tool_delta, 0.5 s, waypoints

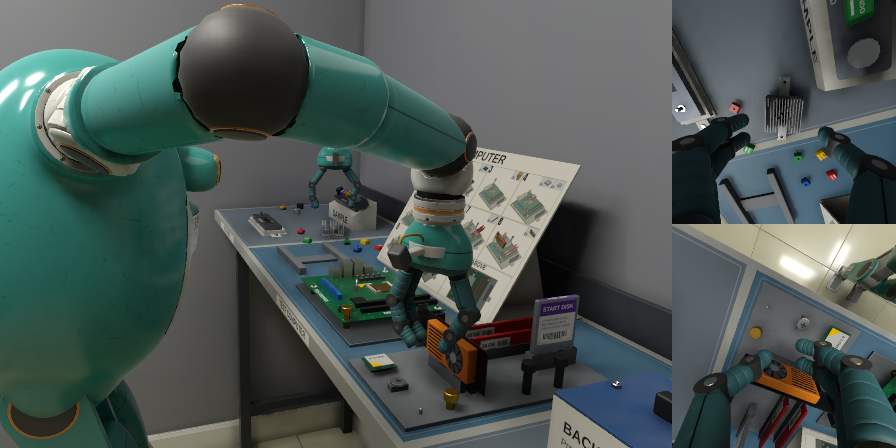R 122 293 647, 0 100 -1, -75 0 66, 25, tips 0 -22 145, 12 21 146, -12 20 147. L 0 285 1455, -1 100 1, 100 1 2, 75, tips 0 47 145, 12 -46 146, -12 -46 147. Base. Camera 1223, 0 23 97, 100 -2 0

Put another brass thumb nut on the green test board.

R517457517501501497501t500500500i500500500m500501500 L500500500500500500501t500500500i500501500m500500500 B500500500
